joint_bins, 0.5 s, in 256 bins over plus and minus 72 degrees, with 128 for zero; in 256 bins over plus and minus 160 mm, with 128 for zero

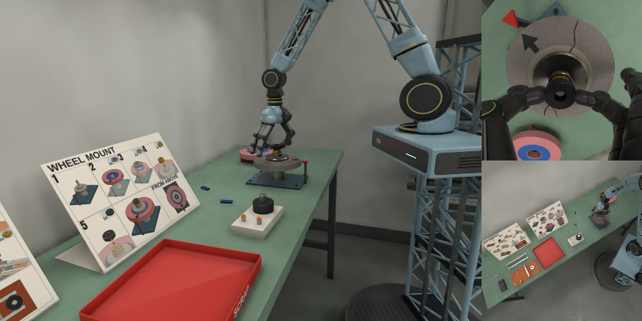R joints 37 23 8 125 -5 33 -49, 505 -259 147, 0 0 -100, 91 41 0, 36, tips 0 -33 160, 30 94 176, 0 26 159, -30 94 176. Torso joints 555. Camera 636 943 439, 2 -96 -27, -100 0 -6

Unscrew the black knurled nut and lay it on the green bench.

150 130 153 129 109 129 52 35 128 128 128 128 128 128 128 130 130 128 128 128 129
